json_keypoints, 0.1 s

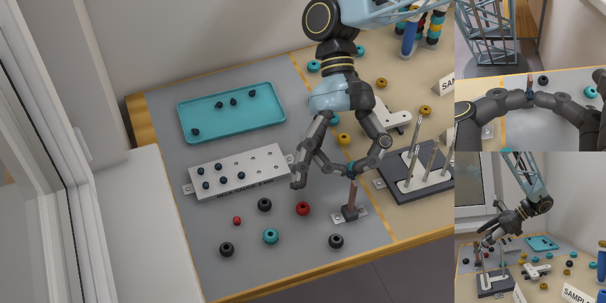R 512 193 878, -83 10 -54, 11 99 3, 7, tips 0 -17 158, 30 94 176, 0 14 161, -30 94 176. Base. Camera -47 462 1715, 62 -6 -78, -19 -98 -8
{"arm": {"points": [612.3, 180.8, 943.2, 510.8, 179.9, 877.7, 513.7, 207.0, 878.5], "thumb": [0.0, -16.9, 158.4], "index": [30.3, 94.3, 176.4], "middle": [0.0, 13.7, 160.6], "ring": [-30.3, 94.5, 176.1]}, "base": [0.0, 0.0, 0.000]}

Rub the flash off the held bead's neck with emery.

{"arm": {"points": [601.7, 170.7, 950.1, 504.4, 177.7, 879.5, 507.9, 197.4, 879.5], "thumb": [0.0, -7.9, 152.8], "index": [30.3, 94.4, 176.3], "middle": [0.0, -2.5, 151.3], "ring": [-30.3, 94.3, 176.1]}, "base": [-0.1, 0.0, 0.000]}
